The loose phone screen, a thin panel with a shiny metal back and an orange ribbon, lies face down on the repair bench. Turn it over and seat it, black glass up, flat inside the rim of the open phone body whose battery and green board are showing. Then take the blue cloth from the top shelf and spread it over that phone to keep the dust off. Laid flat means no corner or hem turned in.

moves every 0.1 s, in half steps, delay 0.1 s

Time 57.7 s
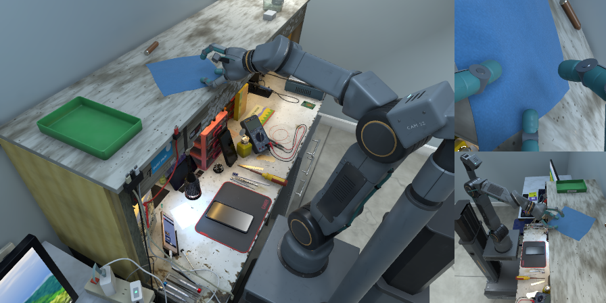C543 R494611457429545554534456583060t500462646i533519647m467519647e582585358

R516500503
Rt500501500
hold
hold
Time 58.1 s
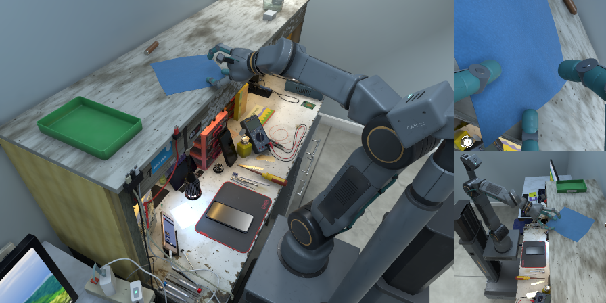C543 R498611457432545558539455580060t500461647i533519647m467519647e584586356

hold
hold
hold
R499500502
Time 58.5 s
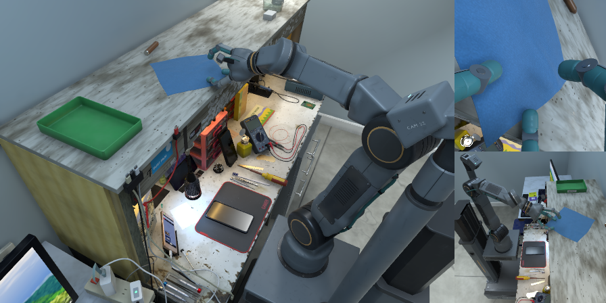C543 R498611457432545558539455580059t500462647i533519647m467519647e584586356

hold
hold
R500500500500502500500
R503500500
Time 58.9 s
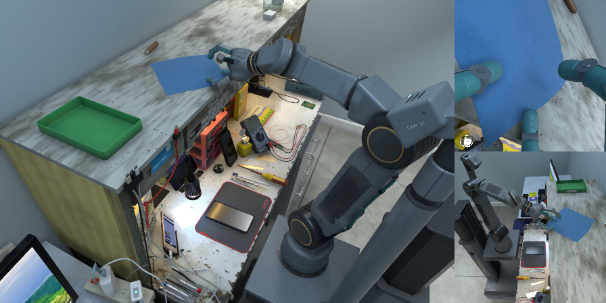C543 R498611457432545558539455580059t500462647i533519647m467519647e584586356

R508500496500506500500
R511500496500508500500
R512500495500508500500
R511500496500506500500
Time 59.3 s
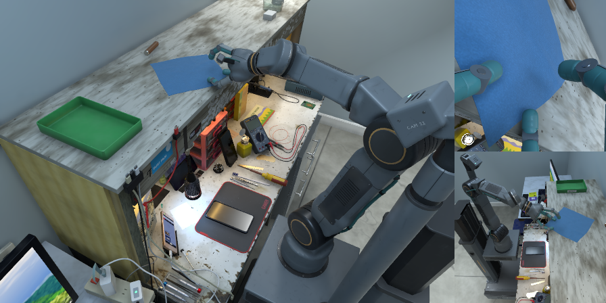C543 R499611457434545560541455579059t500462646i533519647m467519647e585586355

hold
hold
hold
hold
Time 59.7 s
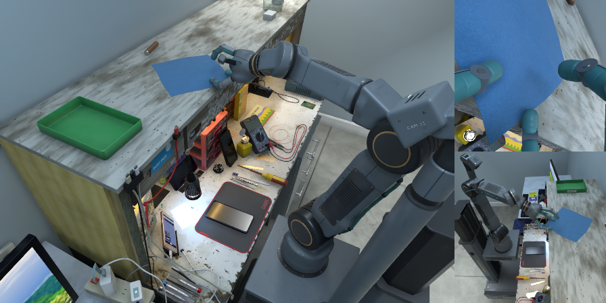C543 R500611456435545562543455578059t500462647i533519647m467519647e586586354

R499496502t500499500
R500492500
R506486500500498500500
R514482496498492499500
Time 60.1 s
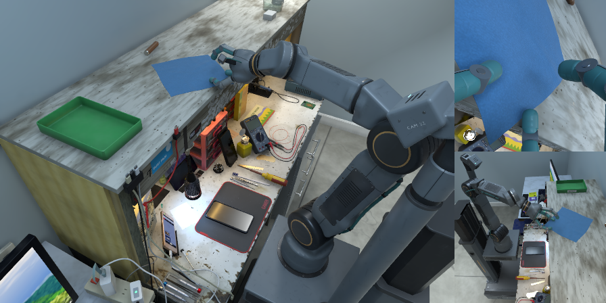C543 R500611456435545562543455578060t500462647i533519647m467519647e586586354

R529482490498482499500
R542486481498470499500
R552496476500460500500
R553506474502454501500
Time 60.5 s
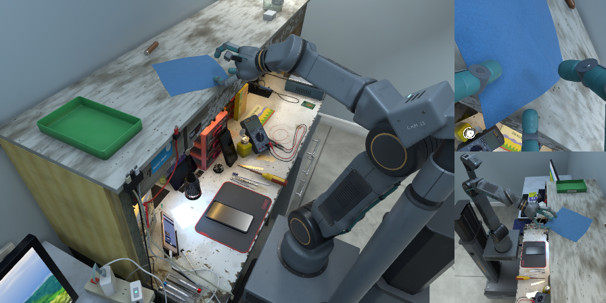C543 R504609455432546556537455581060t500462647i533519647m467519647e584587351

R541522482502456501500
R526538491502460501500
R510550498502468501500
R500552503502478501500
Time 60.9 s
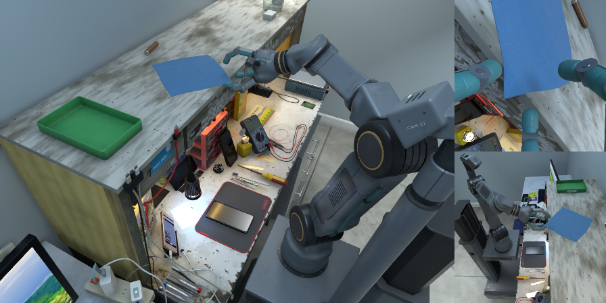C543 R510611451422546542520455587060t500462647i533519647m467519647e577586350

R493544505
R492530506500494500500
R492518504
hold
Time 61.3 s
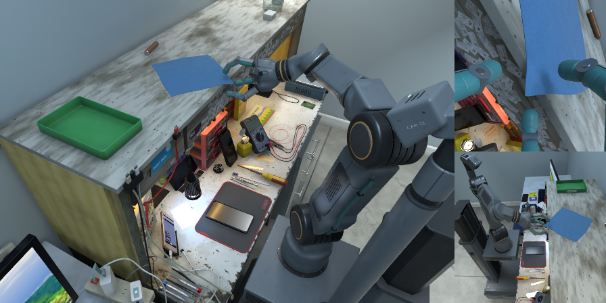C543 R510618451417545532510455589060t500462647i533519647m467519647e576586353

hold
R499500502i499500500m501500500
Rt500508498i490494497m510494497
Rt500503500i498499500m502499500
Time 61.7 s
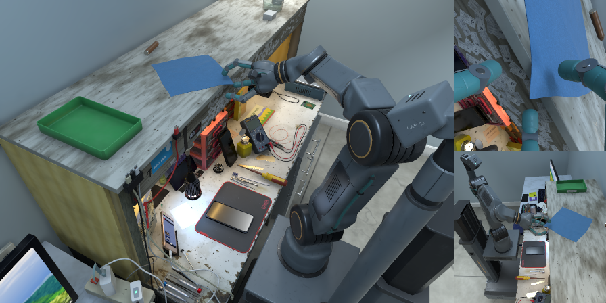C543 R510620451417545532509455589060t500462647i533519647m467519647e576585354

Rt500511498i487492496m513492496
R499500502t500501501i501500501m499500501
Rt500506499i492495498m508495498
R499502502t500500501i502501502m498501502
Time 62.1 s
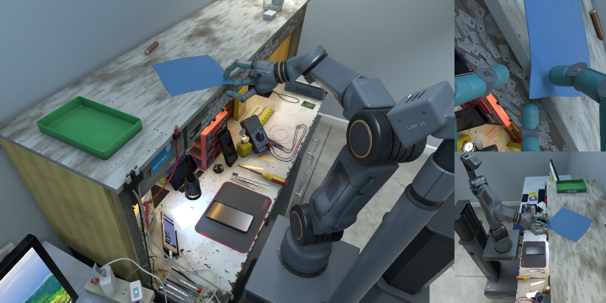C543 R510620451417545532510455589040t500470645i524513644m476513645e576585354

R499504502t500506498i493496498m507496498
Rt500502501i501501502m499501502
R499504502t500508498i490495497m510495497
Rt500501502i500500502m500500502
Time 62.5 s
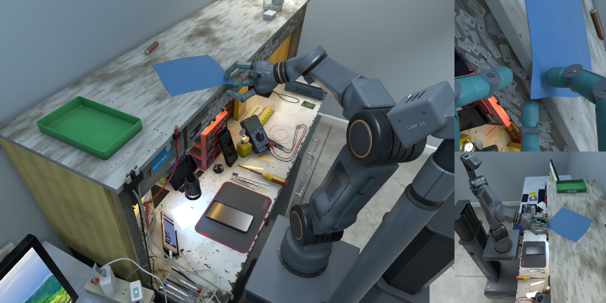C543 R510620451417545532510455589035t500473645i522512645m478512645e576585354

R499500502t500502500i496498499m504498499
R499496502t500510496i487492494m513492494
R499492502t500502500i498499500m502499500
R499492502t500509497i489493495m511494495
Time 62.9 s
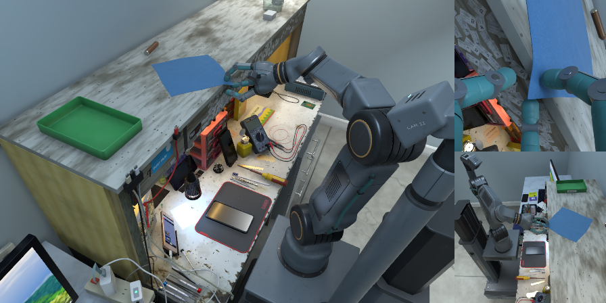C543 R509620451417545532510455589023t500478645i516510644m484509644e576585354

R499492502t500498503i506504503m495503504
R499492502t500500502m498501503
R499492502t500499503m496502504
R500492503t500503501i504502502m501499502
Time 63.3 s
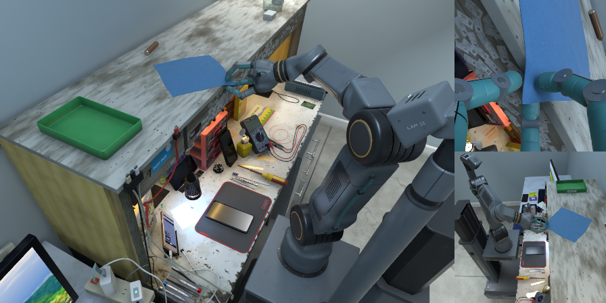C543 R509619451417545532510455589018t500482646i516509645m487508645e576585354

R500492503t500504501
R499492502t500505500m504498500
R499492502t500505500m504498500
R499492502t500510495i486492494m513493493
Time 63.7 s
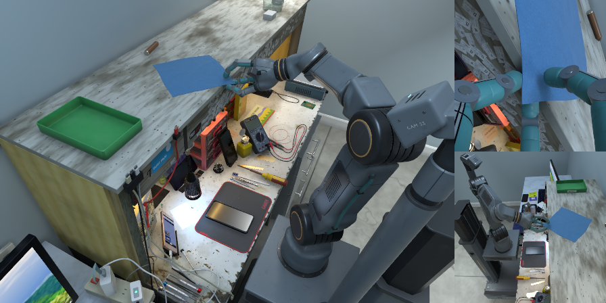C543 R509618452417545532510455589018t500485647i520512647m488507647e576585355

Rt500521487i471483482m526485480
R500498500t500529478i462478468m534480465
Rt500525481i469482473m530482470
R500500500
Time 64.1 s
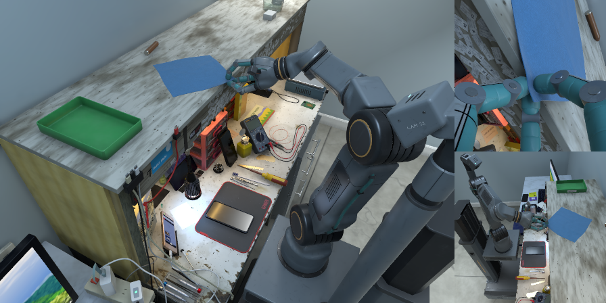C543 R509617452417545532510455589000t500493643i511506643m496503643e576585355

Rt500524482m529483472
hold
hold
hold
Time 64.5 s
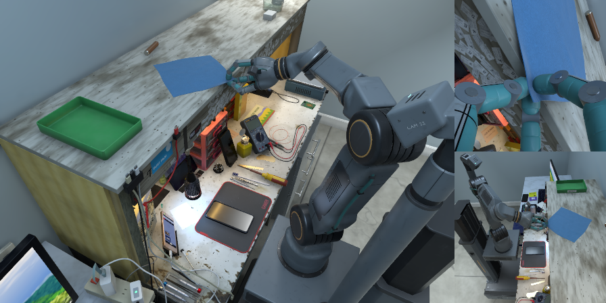C543 R509617452417545532510455589000t500494643i510506643m497503642e576585354

hold
hold
hold
hold
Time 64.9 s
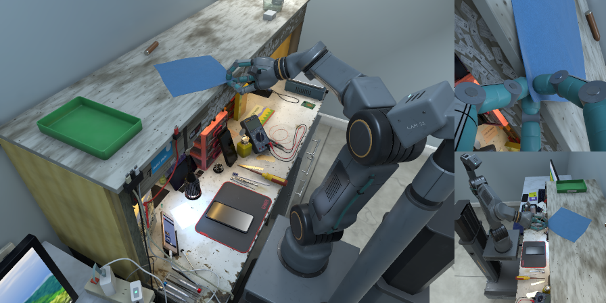C543 R509617452417545532510455589000t500494643i510506643m497503642e576585355

hold
hold
hold
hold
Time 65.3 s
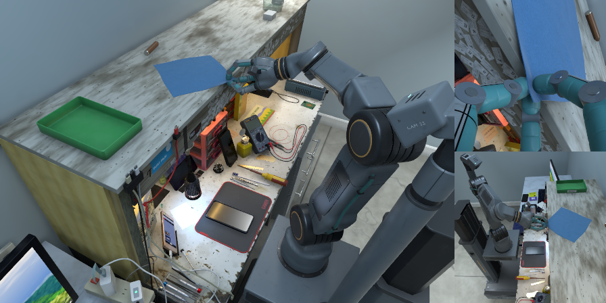C543 R509617452417545532510455589000t500494643i510506643m497503642e576585355

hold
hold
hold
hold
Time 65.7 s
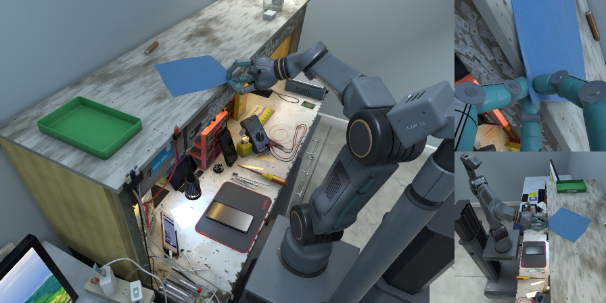C543 R509617452417545532510455589000t500494643i510506643m497503642e576585355

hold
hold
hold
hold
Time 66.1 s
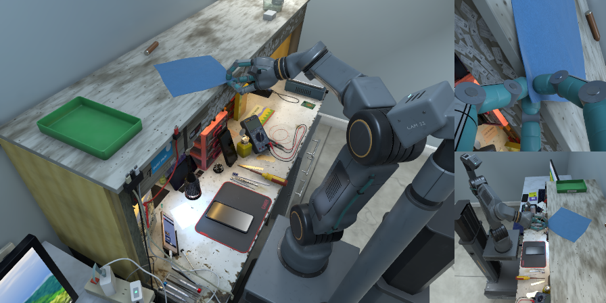C543 R509617452417545532510455589000t500494643i510506643m497503642e576585355

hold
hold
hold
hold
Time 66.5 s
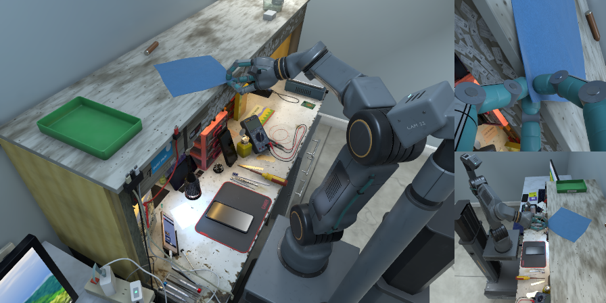C543 R509617452417545532510455589000t500494643i510506643m497503642e576585355

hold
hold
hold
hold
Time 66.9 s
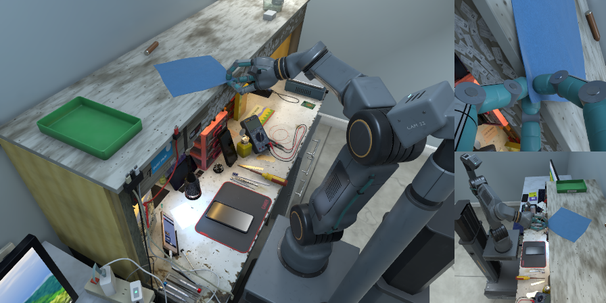C543 R509617452417545532510455589000t500494643i510506643m497503642e576585355

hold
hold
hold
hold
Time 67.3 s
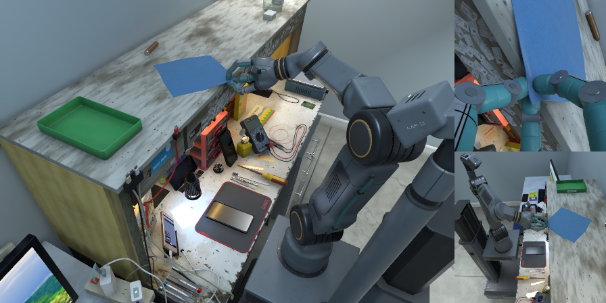C543 R509617452417545532510455589000t500494643i510506643m497503642e576585355

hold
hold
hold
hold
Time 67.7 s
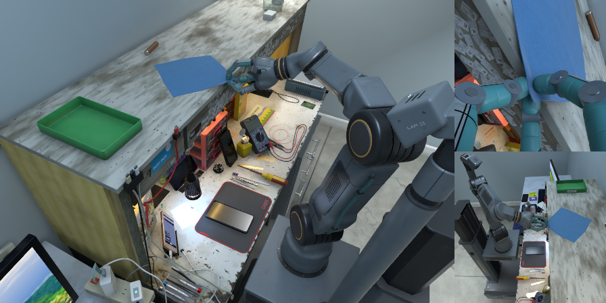C543 R509617452417545532510455589000t500494643i510506643m497503642e576585355

R502496501
R504492498498500499500
R511482496498500496500
R516472493497500495500
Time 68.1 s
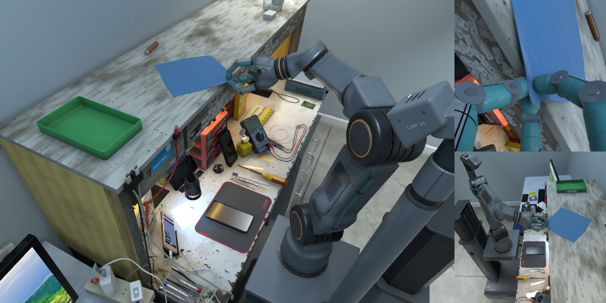C543 R510617452417545532509455589000t500494643i510506643m497503642e576585354

R523460491496500492500
R529450488495500490500
R537438484495502488500
R544426482494502485500
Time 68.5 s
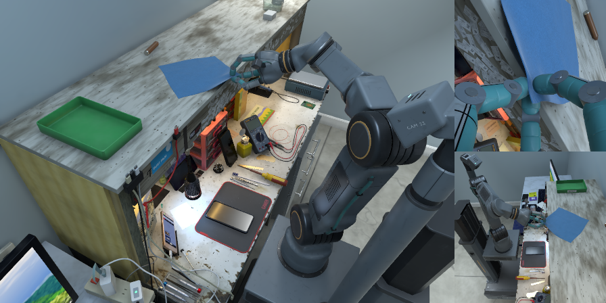C543 R512613450418548531508456589000t500494643i510506643m497503642e575586353

R551416480494504482500
R554410480493504481500
R555406478491504479500
R555406478491506479500
